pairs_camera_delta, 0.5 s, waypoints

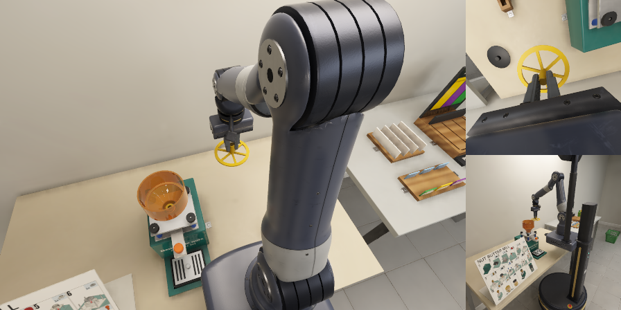R -4 -28 698, 1 60 80, -96 24 -17, 15. Base. Head -17 53. Camera 850, 0 -61 -79

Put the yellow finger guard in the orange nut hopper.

position x=-127 y=+27 z=-150 rotation rx=+0.1 ry=-0.3 rz=-0.2 grip=-5 | base forward=+0 left=+0 turn_left=+0.0
